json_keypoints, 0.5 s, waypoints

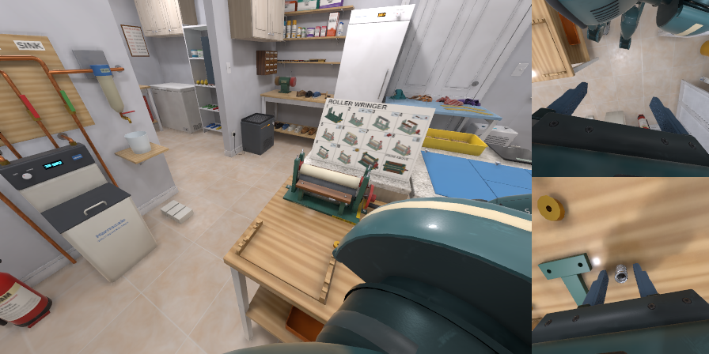R 32 -571 20, 0 0 -100, -93 -37 0, 44. L 260 124 418, 0 0 -100, 0 100 0, 110. Base. Head -39 34. Camera 98 -55 511, 64 -51 -57, -62 -78 0
{"right": {"points": [31.9, -570.9, 139.9, 62.4, -559.1, 20.0, 2.6, -583.2, 19.8]}, "left": {"points": [260.2, 124.5, 538.5, 260.2, 189.3, 418.4, 260.3, 59.3, 418.6]}, "base": [0.0, 0.0, 0.000], "head": [-0.674, 0.601]}

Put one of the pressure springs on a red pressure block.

{"right": {"points": [31.8, -571.1, 139.7, 46.9, -565.5, 19.7, 17.7, -577.3, 19.6]}, "left": {"points": [260.3, 124.3, 538.4, 260.3, 189.2, 418.4, 260.3, 59.2, 418.5]}, "base": [-0.1, 0.0, 0.000]}
